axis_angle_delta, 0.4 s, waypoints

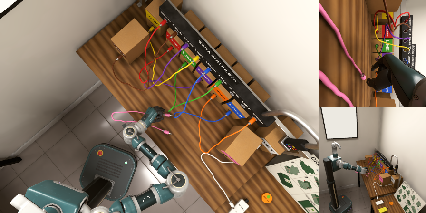R 551 -248 47, 28 -72 -64, 96 19 21, 15, tips 15 26 125, 15 69 125, 6 43 74, -10 41 66, -22 39 59. Base. Camera 480 -250 1338, 8 2 -100, 35 -94 1

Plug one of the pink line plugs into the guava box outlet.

position: 0.8 -2.3 -3.3; rotation: 0.08 0.80 0.59 4.9; gripper: 1.5; thumb: -0.1 0.0 0.0; index: 0.0 0.0 0.0; middle: 0.0 0.1 0.0; ring: 0.0 0.0 -0.1; little: 0.0 0.0 0.0
base: 0.0 0.0 0.0
